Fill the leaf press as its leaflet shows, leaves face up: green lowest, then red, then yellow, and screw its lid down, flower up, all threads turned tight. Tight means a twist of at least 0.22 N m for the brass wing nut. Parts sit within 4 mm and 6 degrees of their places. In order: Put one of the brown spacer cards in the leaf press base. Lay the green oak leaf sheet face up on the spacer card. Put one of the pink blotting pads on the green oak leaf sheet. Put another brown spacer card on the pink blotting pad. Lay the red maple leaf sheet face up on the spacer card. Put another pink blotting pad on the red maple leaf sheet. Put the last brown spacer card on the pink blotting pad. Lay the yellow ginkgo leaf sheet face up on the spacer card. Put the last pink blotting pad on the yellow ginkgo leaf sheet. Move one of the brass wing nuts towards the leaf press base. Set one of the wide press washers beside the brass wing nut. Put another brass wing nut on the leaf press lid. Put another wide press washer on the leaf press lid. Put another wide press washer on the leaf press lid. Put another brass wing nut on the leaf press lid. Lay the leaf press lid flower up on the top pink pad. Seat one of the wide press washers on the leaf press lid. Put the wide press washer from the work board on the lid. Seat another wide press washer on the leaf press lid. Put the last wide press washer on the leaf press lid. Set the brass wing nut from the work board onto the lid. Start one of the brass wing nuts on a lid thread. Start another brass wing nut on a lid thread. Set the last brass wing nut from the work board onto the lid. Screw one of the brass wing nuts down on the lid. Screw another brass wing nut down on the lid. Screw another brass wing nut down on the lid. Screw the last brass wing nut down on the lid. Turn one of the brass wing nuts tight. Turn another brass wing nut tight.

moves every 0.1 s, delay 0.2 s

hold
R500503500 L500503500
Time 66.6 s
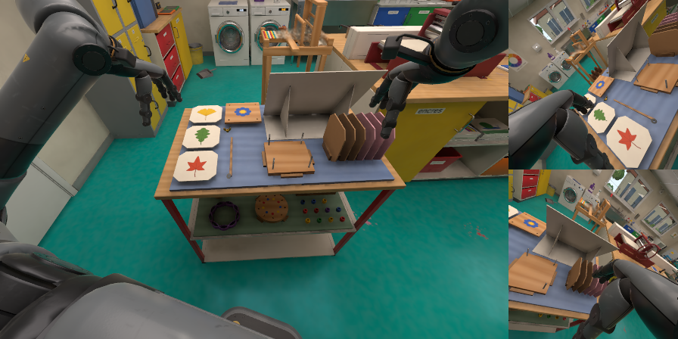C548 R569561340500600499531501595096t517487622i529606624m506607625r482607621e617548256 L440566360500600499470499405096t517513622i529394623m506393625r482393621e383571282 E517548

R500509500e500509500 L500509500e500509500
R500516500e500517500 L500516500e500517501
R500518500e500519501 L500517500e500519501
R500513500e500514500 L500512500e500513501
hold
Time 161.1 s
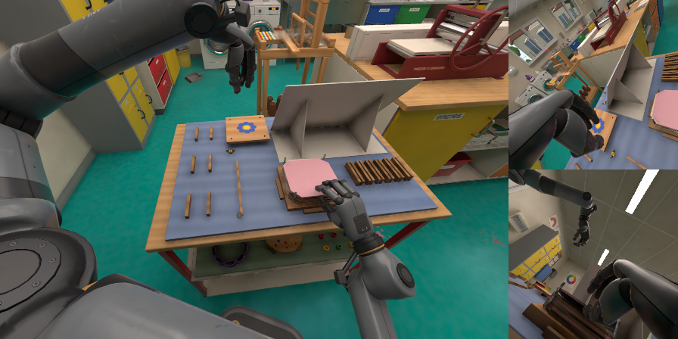C548 R545609321466541585485409538021t516528624i525565625m506565624r486565621e557621187 L490553366499600499453499412020t517471624i525435625m506435624r486435621e402540310 E517548

R518462487493500499500
R515453501493500499500
R512451508494500499500e591460518
R511453510494500499500e585445524
R510454509495500500500
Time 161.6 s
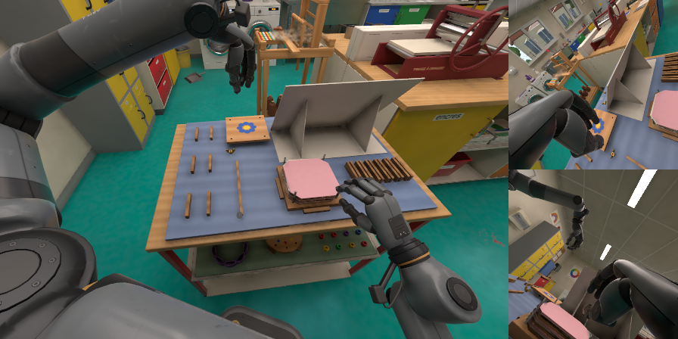C548 R552594312467550580484413547020t516529624i525565625m506565624r486565621e582610180 L490553366499600500453499412020t517471624i525435625m506435624r486435621e402541310 E517548

R509454508495500500500
R509455508495500499500
R508459508495500499500
R506466507496500500500
R503481504
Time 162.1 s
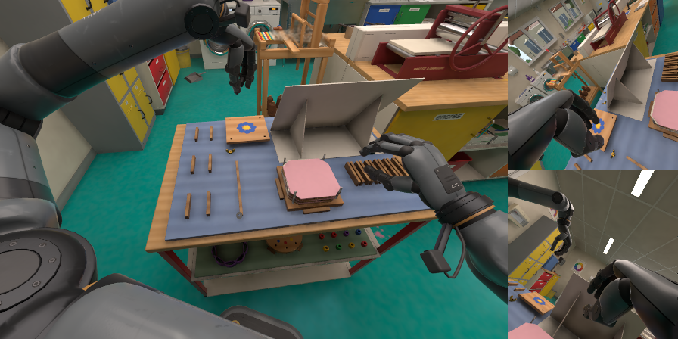C548 R558570317467559574483420557020t516529624i525565625m506565624r486565621e618571191 L490554366499600500453499412020t517471624i525435625m506435624r486435621e402541310 E517548

hold
hold
hold
R500500500
R501497501501501500500
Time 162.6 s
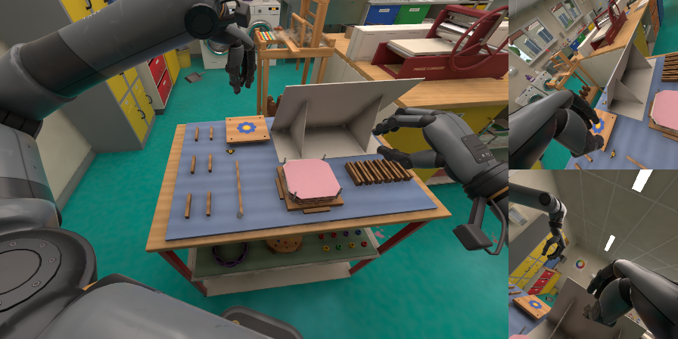C548 R559561319467562571483422560020t516529624i525565625m506565624r486565621e621558193 L490554366499600500453499412020t517471624i525435625m506435624r486435621e402541310 E517548

R505492505502503500500
R510485509505504500500e501501506
R514478512507506501500e502507507 Le500500500
R519472515508509502500e503507508
R524468518508511502500e504506511
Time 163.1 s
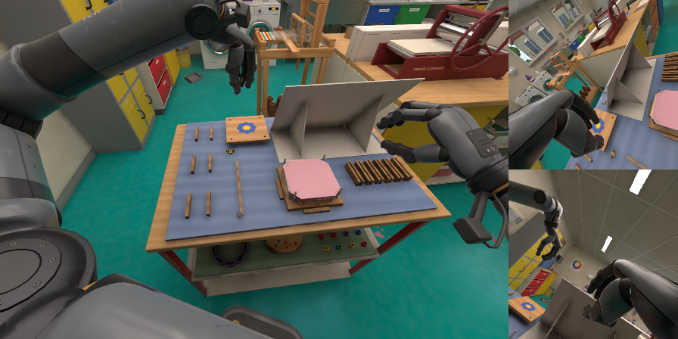C549 R562558321470559575485420557020t516529624i525565625m506565624r486565621e622558194 L490554366499600500453499412020t517471624i525435625m506435624r486435621e402541310 E517548

R529466519508513501500e503506516
R533467520507515501500e504506516
R535470520504517501500e504506522
R536476520500517500500e504506524
R534482519496517499500e504504524
